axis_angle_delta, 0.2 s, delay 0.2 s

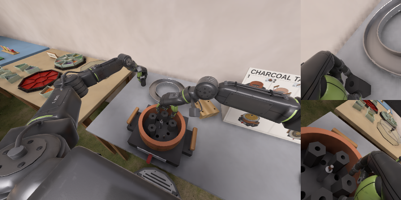R 380 74 105, -4 6 -100, 0 100 6, 28, tips 15 17 125, 15 76 126, 6 43 74, -10 40 65, -22 40 59. L 648 324 52, 5 -2 -100, -93 36 -6, 18, tips 15 -23 124, 15 -68 125, 6 -44 67, -10 -42 60, -22 -40 54. Base. Head 23 48. Camera 96 32 517, 61 26 -75, 39 -92 0

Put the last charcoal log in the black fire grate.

right position: 0.2 -0.1 2.3; rotation: -0.05 0.05 -1.00 1.0; gripper: 2.8; thumb: 0.0 0.1 0.0; index: 0.0 0.0 0.0; middle: 0.0 0.0 0.0; ring: 0.0 0.0 0.1; little: 0.1 -0.1 0.1
left position: 0.0 0.0 0.0; gripper: 0.3; thumb: 0.1 -0.4 -0.1; index: 0.1 0.4 -0.1; middle: 0.0 0.0 -0.1; ring: 0.0 0.0 -0.1; little: 0.0 -0.1 -0.1
base: 0.0 0.0 0.0
head: -0.1 0.0
